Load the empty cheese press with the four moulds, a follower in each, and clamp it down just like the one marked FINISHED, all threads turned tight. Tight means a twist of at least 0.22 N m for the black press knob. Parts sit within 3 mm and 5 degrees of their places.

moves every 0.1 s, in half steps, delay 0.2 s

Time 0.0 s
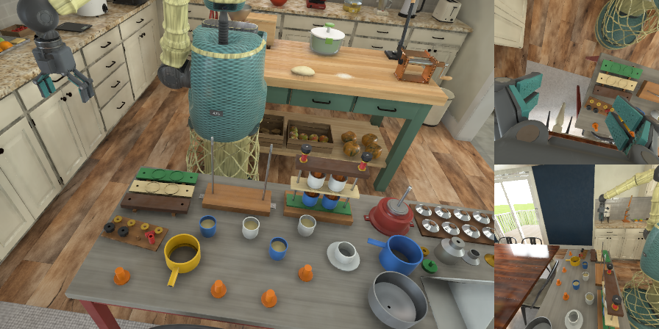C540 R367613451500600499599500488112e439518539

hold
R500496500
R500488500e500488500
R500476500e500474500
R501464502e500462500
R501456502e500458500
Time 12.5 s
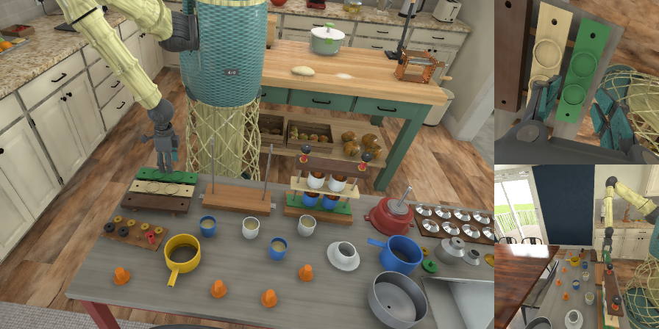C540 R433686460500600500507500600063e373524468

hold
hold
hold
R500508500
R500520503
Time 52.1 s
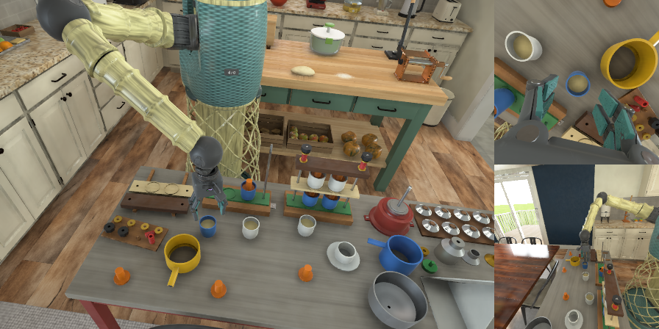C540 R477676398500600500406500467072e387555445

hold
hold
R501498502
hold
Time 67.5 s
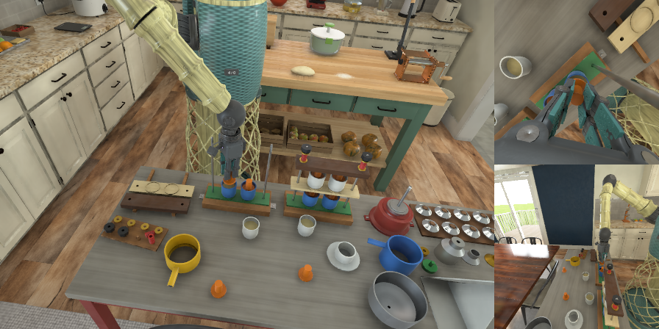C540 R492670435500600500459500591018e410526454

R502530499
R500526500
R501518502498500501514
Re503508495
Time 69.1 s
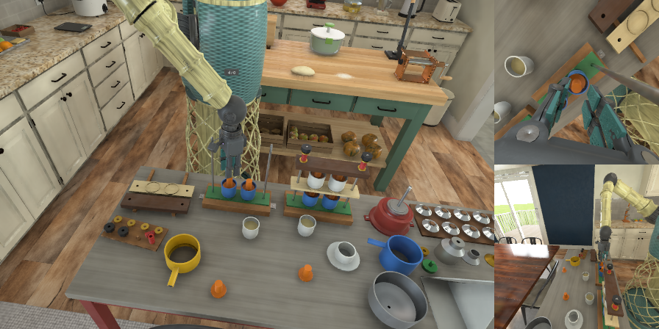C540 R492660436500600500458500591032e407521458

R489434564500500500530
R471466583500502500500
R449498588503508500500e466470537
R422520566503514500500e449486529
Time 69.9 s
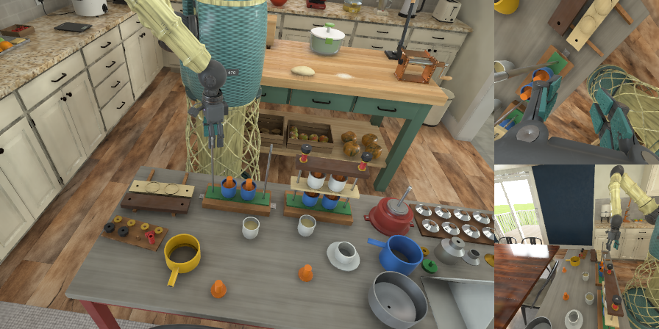C540 R470652458500600500471500596062e388509474

R404560466501526502500e450528498
R410564459501526502500e458534492
R413566457500526503500e465536487
R418570457500522503500
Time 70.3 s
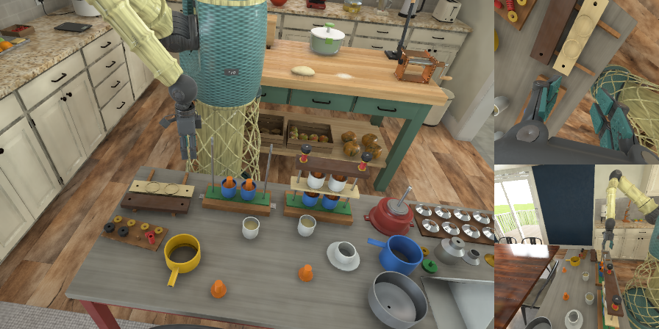C540 R450664451501600500489500599062e375515474

R428570460498520501500
R444564468498516501500
R462554477498510501500e497532477
R480538488e501524482
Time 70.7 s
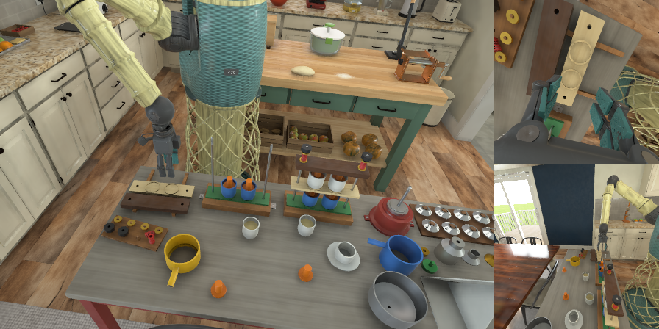C540 R434678443501600500504500600062e370523471

R493522495498502501500
R499510498
R500504500
hold
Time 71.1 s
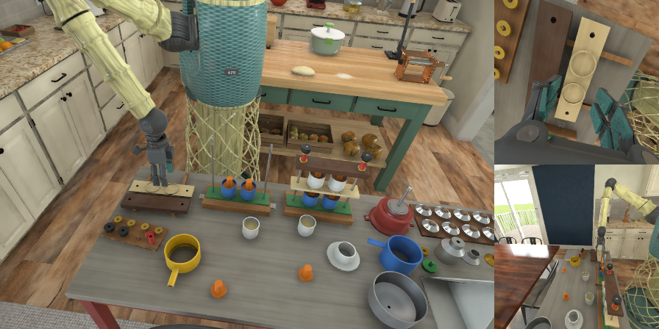C540 R432684441500600500506500600062e371527468

hold
hold
hold
hold
R500512500
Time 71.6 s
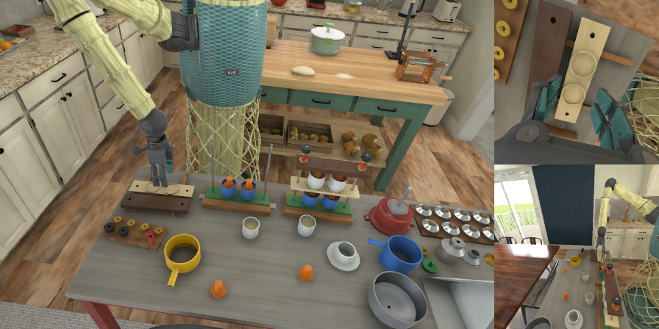C540 R431685441500600499506501600062e371527467

R500526500
R499544498
R500552497e517536466
R500548500
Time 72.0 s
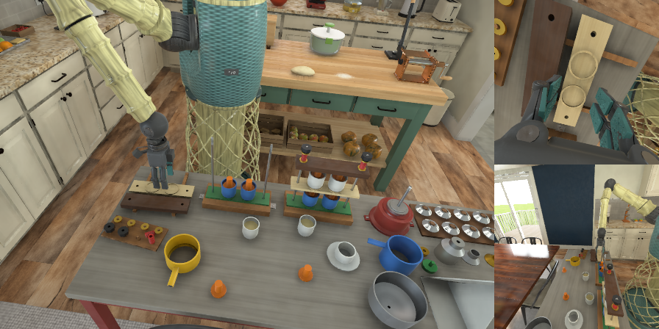C540 R431690441500600499506500600062e374529464

R501534502
R501524502500500500500
R501518502
R500510500
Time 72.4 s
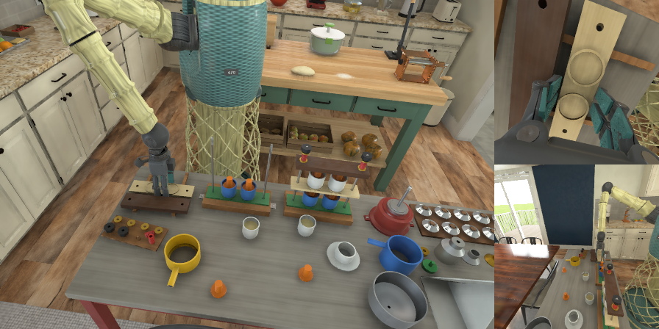C540 R431698441500600500506500600062e376535458

hold
R500500500500500500487
hold
hold
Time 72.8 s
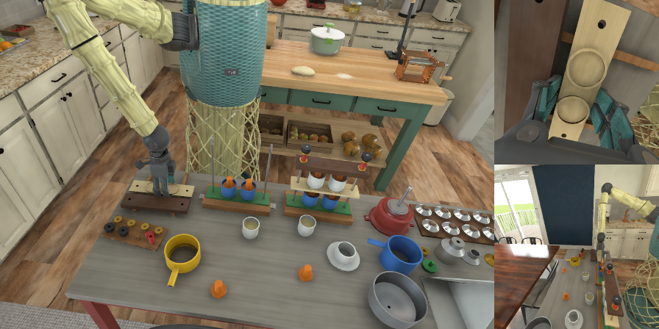C540 R431700441500600500506500600058e377536458

hold
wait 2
R501484502
R502466499
R505438496e476464537
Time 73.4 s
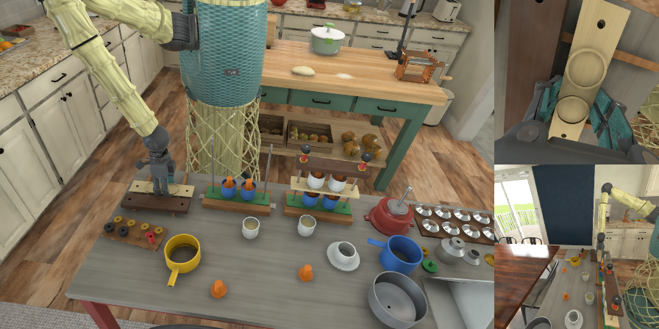C540 R431699441500600500506500600057e377535458

R511416489e469454547
R526402475500502500500e476452547
R541398458e487460538
R553404448e498470524
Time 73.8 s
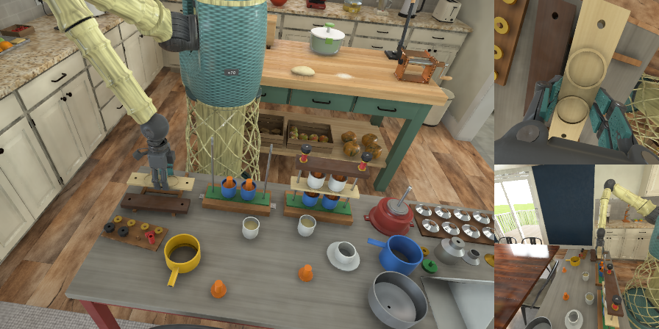C540 R434682438500600499507501600057e372526467

R561410445e510478513
R568418447500502500500e522480503
R570424450e532482498
R578426454500502500500e542482492
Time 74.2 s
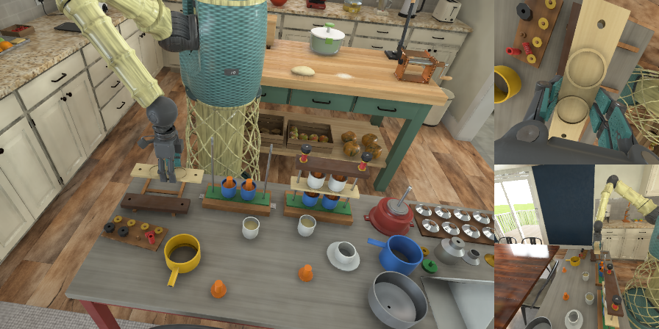C540 R446663427500600500508500600057e373520471

R588426459e548482490
R595430472500502500500e558478490
R599434484e564478491
R602440494499502498500e566476494
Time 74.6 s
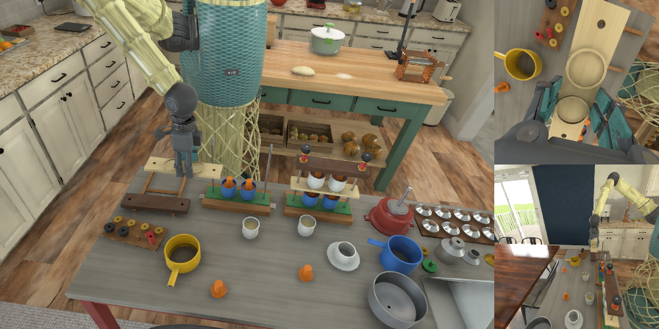C540 R464647419500600500509500600057e384516469

R601444502499502498500e568478495
R599444509e567478498
R597446513e564478501
R584452513500502500500e555482502
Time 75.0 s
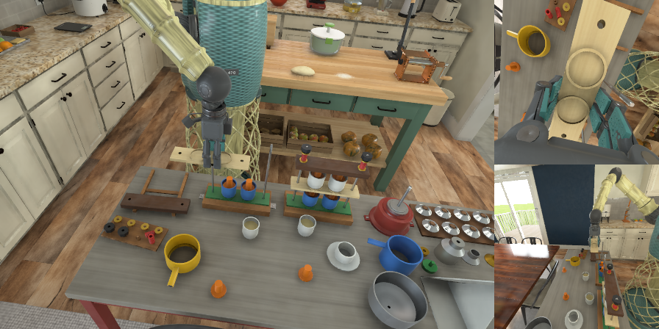C540 R486635418500600500510500599057e399511468

R567462511
R545474508
R525484506
R510492503
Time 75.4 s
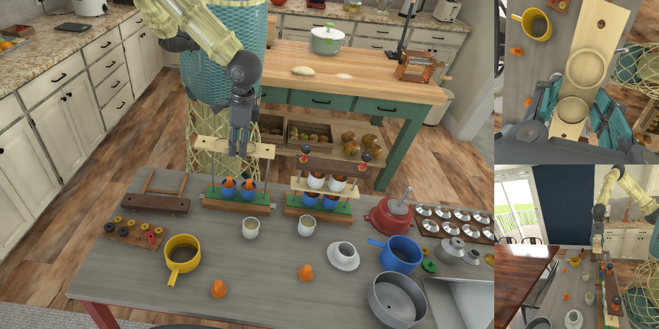C540 R501626421499600500511500599057e409507469

R503496500
hold
hold
R501500502
hold
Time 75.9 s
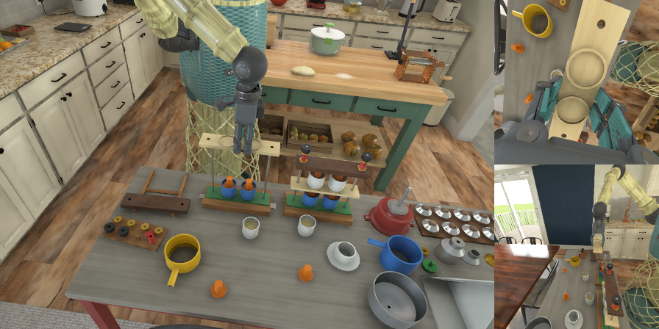C540 R502625421500600500511500599057e410507469

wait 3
R500500513
R502502529
R506502546
R508504555
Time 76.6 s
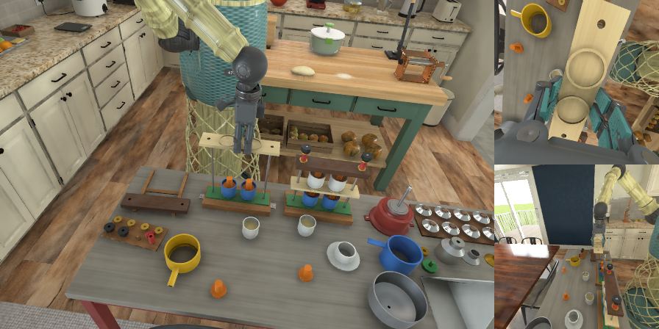C540 R502626424500600500511500599057e410506470

R505510549e499492508
R504518535502500499500e499500498
R500520516
R498518504
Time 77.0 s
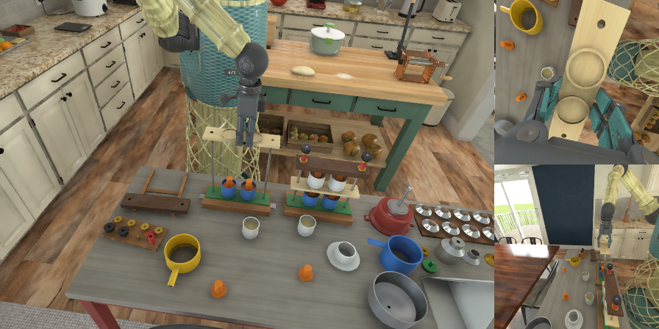C540 R503627433500600499511501599057e411504472

R501514502
R501514502497498500500
R500518503491500495500
R498522504485500491500
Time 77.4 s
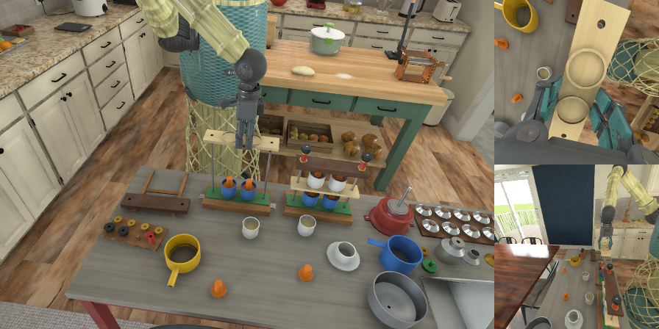C540 R503632434500600500511500599057e412504471

R498524504487500493500
R500524503
R500522503
R500520503
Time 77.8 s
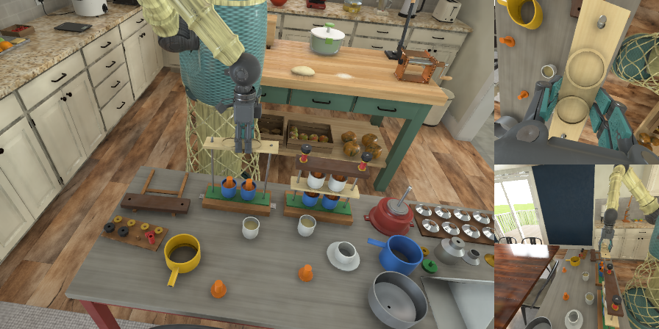C540 R503637434506599491512508599057e415502473

R500510503
R500502503
hold
hold
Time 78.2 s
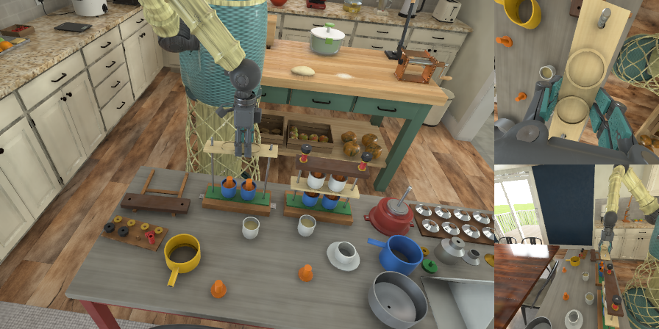C540 R503640434505599491511508599057e416503472

R501512502505500503500
R502526499513500507500
R502548499513500507500e512544457
R502568499509500505500
R501584502
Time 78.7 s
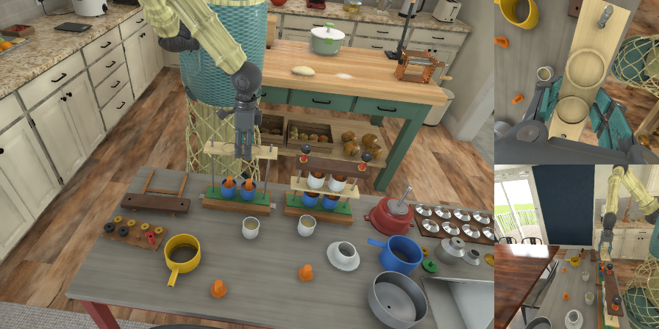C540 R503643434502600497511503599057e418508467

R501590502
R501584502e538540468
R501568502e529536472
R498548501e522526480
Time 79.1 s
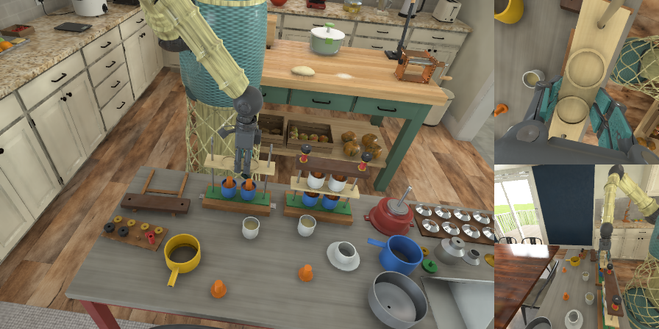C540 R503661434500600500511500599057e427517459

R498532501e516516488
R501520502e512510493
R501516502500500500510e509508495
Re506504498
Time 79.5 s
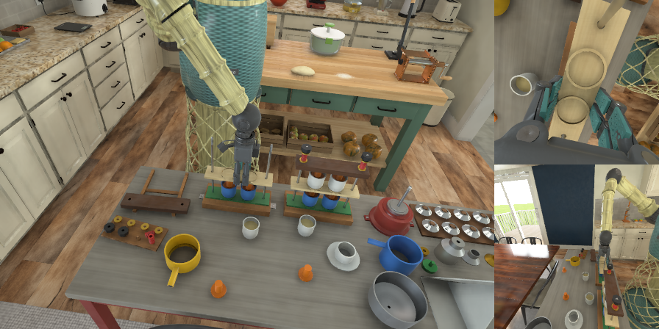C540 R503671434500600500511500599057e431521456

R500502500
hold
hold
hold
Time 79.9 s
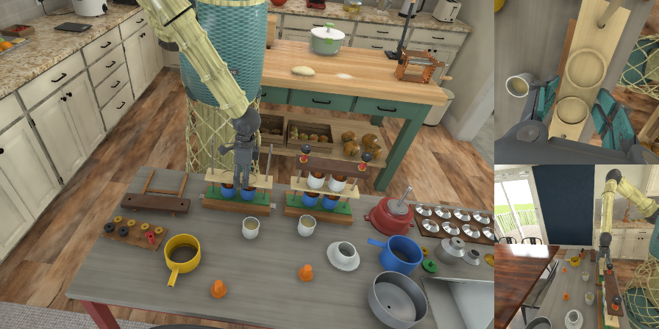C540 R503673434500600500511500599068e431522455

R500486500
R500468497500498500500
R503448485500488500500
R508438465500476500500
R525448437500460500500
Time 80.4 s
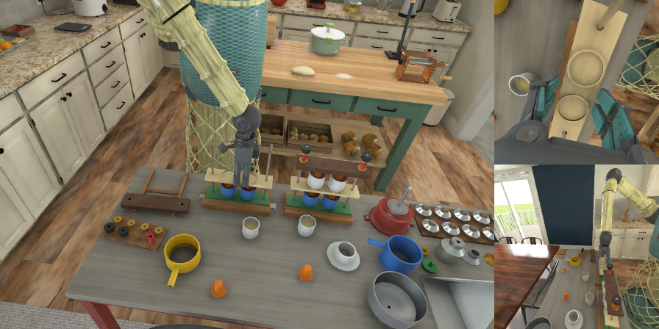C540 R503669433500600500509500600068e428519457

R544464420500448500504e476550466
R567490417500438500500
R585508423500430500500
R597524439500426500500
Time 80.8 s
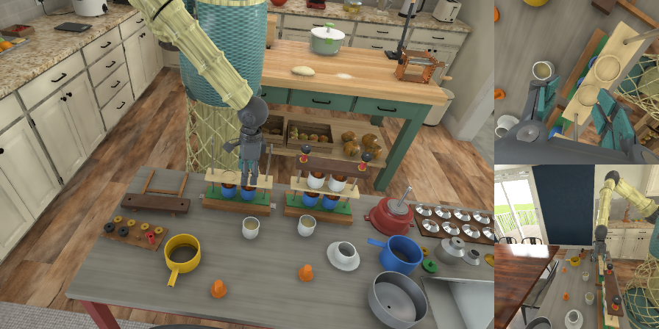C540 R510658420500600500478500597070e423528451

R604532451497424500500e566586458
R607540465496424498500
R609546473499426498500
R607546485499432498500
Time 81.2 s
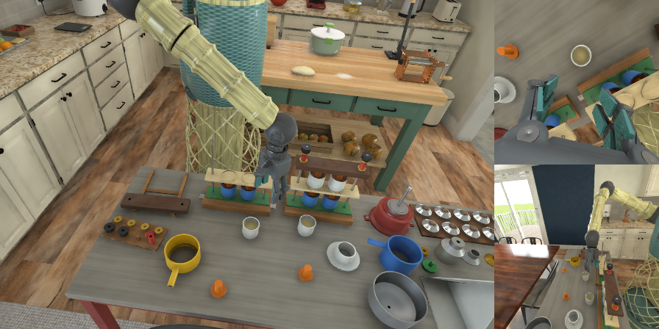C540 R528662408499600501435499576072e432541444

R602546491499440498500e579576487
R587540498498454497500e565564492
R567534501498468497500e553550497
R545522503497480500500
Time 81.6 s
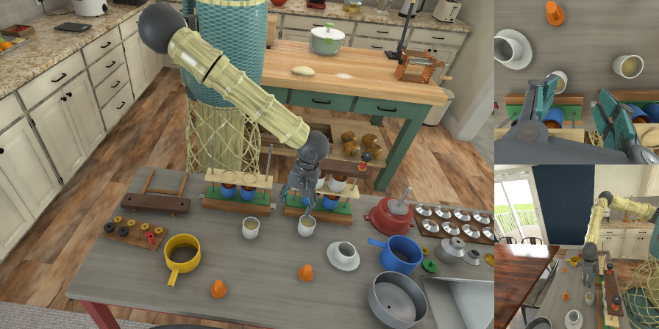C540 R552673404499600501405499531072e453562439

R528512503497488500500
R514506502
hold
hold
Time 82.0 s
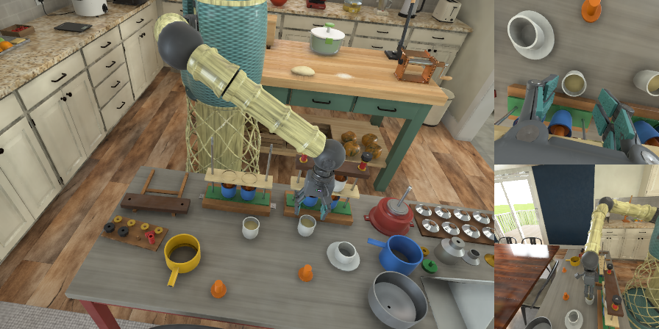C540 R560677404499600500402499518072e459566439

hold
hold
R501512502
R501526502
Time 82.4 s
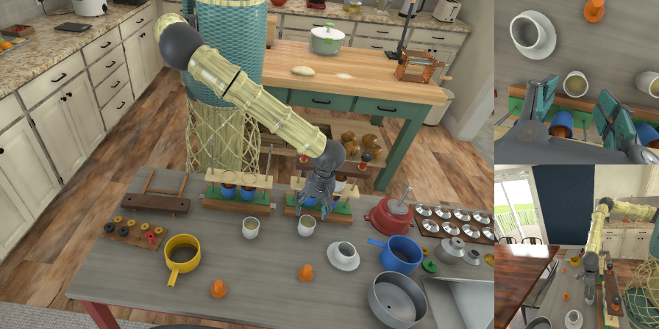C540 R561677404500600500402500518072e459566439

R503546500
R503558500
R501560502e508542494
R500548500e503536495
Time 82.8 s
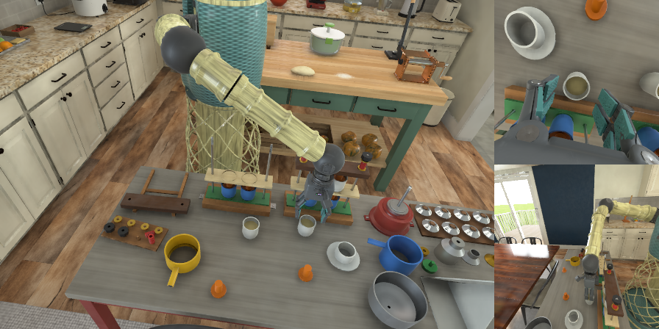C540 R561682404500600500402500518072e460569439

R498536501e505526496
R498524501e506516498
R501512502e500506500
Re500502500
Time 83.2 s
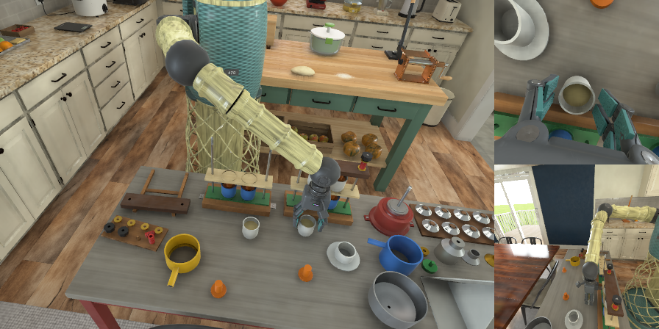C540 R561694404500600500402500518072e462577438

hold
hold
R500500500500500500478
hold
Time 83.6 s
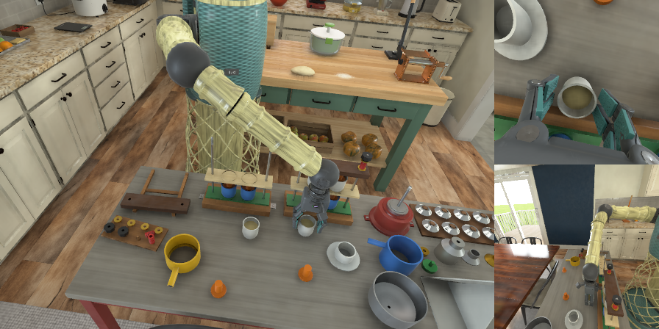C540 R561695404500600500402500518072e462578438

hold
hold
R500496500
R500484500
